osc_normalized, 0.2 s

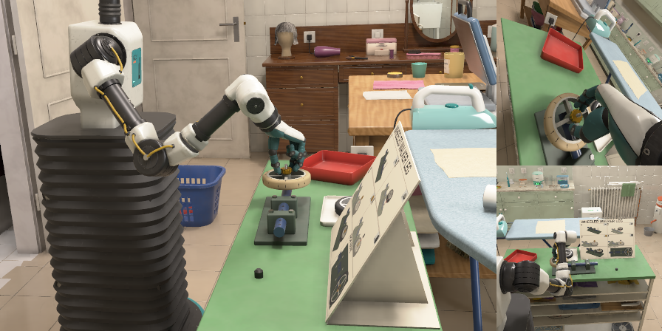R 558 -273 109, 0 0 -100, 73 68 0, 33, tips 15 23 124, 24 70 125, 6 70 125, -10 41 59, -22 39 54. Base. Camera 726 -1840 588, -16 94 -29, 99 15 -4

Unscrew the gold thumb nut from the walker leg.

[-0.003, 0.004, -0.001, 0.002, 0.004, -0.643, 0.17, 0.000, 0.008, 0.000, 0.000, 0.000, 0.000, 0.000, 0.000, 0.000, 0.000, 0.000, 0.000, -0.001, -0.001, 0.007, 0.000, 0.000, 0.000]
